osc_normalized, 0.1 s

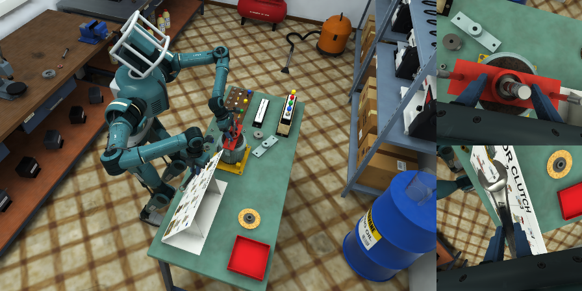R 430 -346 1101, 0 0 -100, 98 -20 0, 17. L 502 44 954, 49 -1 -87, -3 -100 -1, 74. Base. Camera 699 -1061 2150, -16 63 -76, 96 29 4

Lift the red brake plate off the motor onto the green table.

[0.000, 0.000, 0.000, 0.000, 0.000, 0.000, 1.00, 0.000, 0.000, 0.000, 0.000, 0.000, 0.007, 0.38, 0.000, 0.000, 0.000]
